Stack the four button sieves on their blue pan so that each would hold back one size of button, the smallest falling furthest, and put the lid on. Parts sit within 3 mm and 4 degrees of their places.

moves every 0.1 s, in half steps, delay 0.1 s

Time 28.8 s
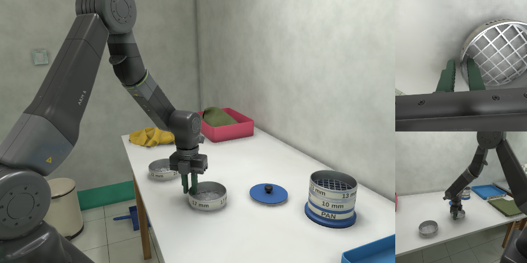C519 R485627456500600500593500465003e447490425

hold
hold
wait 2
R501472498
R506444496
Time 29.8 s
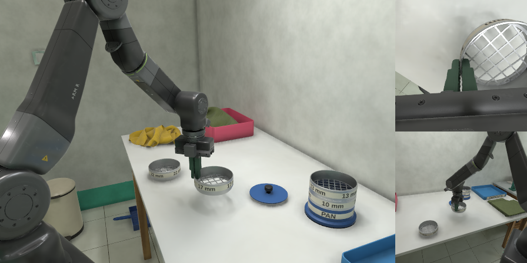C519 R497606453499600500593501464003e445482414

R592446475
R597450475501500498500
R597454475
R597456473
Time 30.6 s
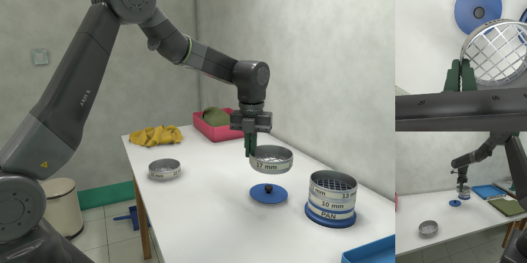C519 R539590442499600500593501465003e464487406

R604486473
R605494473
R604500473
R599504473
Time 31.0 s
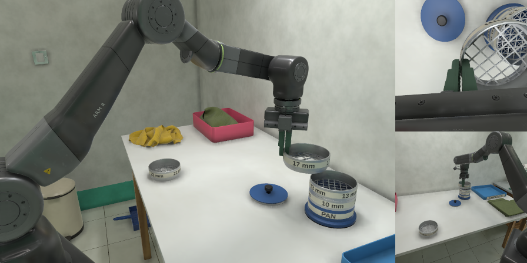C519 R562589436499600500594501465003e478499405

R578510479
R553514486
R523508493
hold
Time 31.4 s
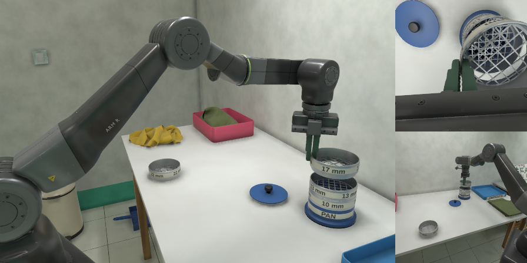C519 R572592433499600500594501465003e487509405

hold
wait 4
R496496501
hold
R497496501
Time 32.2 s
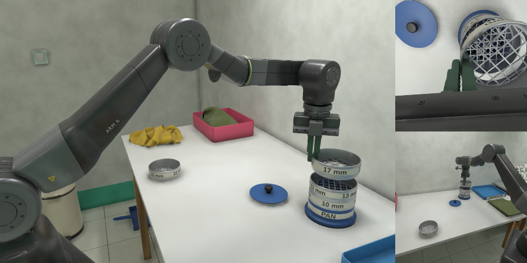C519 R572592433500600500593500465003e486509405

hold
hold
R498516499
R498532499
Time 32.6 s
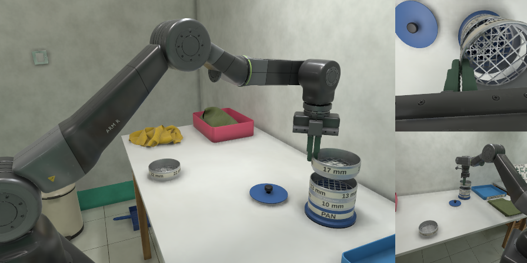C519 R572593434500600500593500465003e487510405

R497538501
R497530501
R498524499
R498518499
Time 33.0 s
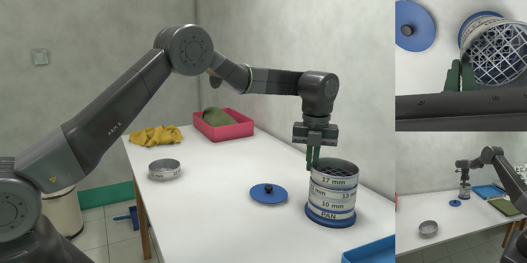C519 R572601434500600500593500465003e488512406

R498510499
hold
hold
R496500499500500500527
hold
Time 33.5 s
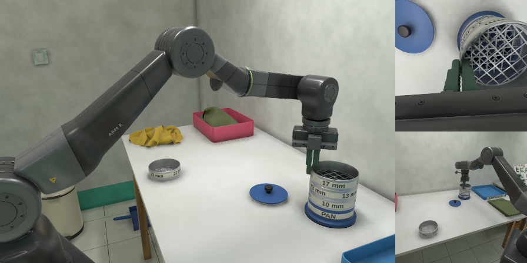C519 R572602434500600500594500465003e489513406

hold
hold
hold
hold
hold
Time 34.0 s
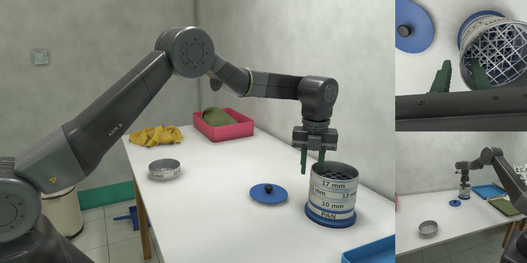C519 R572602434500600500594500465030e489513406

hold
R497468501
R492440504
R472422516
R445430528
